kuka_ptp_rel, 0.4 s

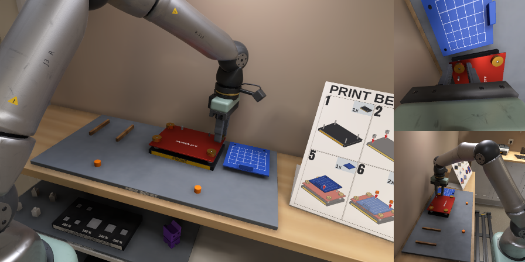R joints 9 33 -32 90 19 62 55, 511 -287 915, 0 0 -100, -98 18 0, 34. Torso joints 423. Camera -142 -354 1261, 87 18 -46, 25 -96 9

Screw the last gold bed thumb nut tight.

PTP_REL {A1 7.30, A2 -1.83, A3 10.73, A4 0.05, A5 -6.72, A6 -1.32, A7 -42.67}
